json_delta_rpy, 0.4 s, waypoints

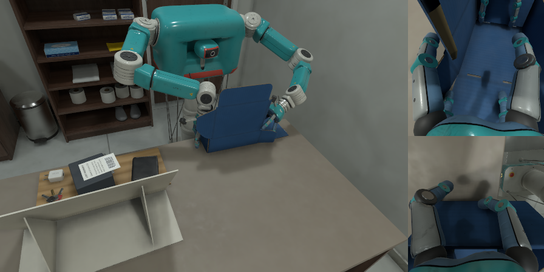R 482 -153 847, -1 0 -100, -66 75 0, 102, tips 0 -52 124, 14 0 122, 0 63 126, -63 0 126. L 520 85 876, 11 -85 -51, -64 -45 62, 126, tips 0 73 123, 73 0 123, 0 -71 123, -71 0 123. Base. Camera 1187 -490 1531, -68 33 -65, 39 92 6

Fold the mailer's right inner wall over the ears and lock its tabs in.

{"right": {"position": {"x": 1.2, "y": 0.8, "z": -0.6}, "grip": 0.62, "thumb": {"thumb_x": 0.0, "thumb_y": 9.1, "thumb_z": -0.6}, "index": {"index_x": -15.7, "index_y": 0.0, "index_z": -7.8}, "middle": {"middle_x": 0.0, "middle_y": -15.3, "middle_z": 1.6}, "ring": {"ring_x": 15.7, "ring_y": 0.0, "ring_z": 1.5}}, "left": {"position": {"x": -3.7, "y": -2.9, "z": -13.8}, "rotation": {"roll": -0.7, "pitch": -0.6, "yaw": 0.4}, "thumb": {"thumb_x": 0.0, "thumb_y": 0.1, "thumb_z": -0.1}, "index": {"index_x": -0.1, "index_y": 0.0, "index_z": 0.1}, "middle": {"middle_x": 0.0, "middle_y": -6.6, "middle_z": -2.4}, "ring": {"ring_x": -19.5, "ring_y": 0.0, "ring_z": -10.0}}, "base": {"forward": -0.1, "left": 0.0, "turn_left": 0.0}}
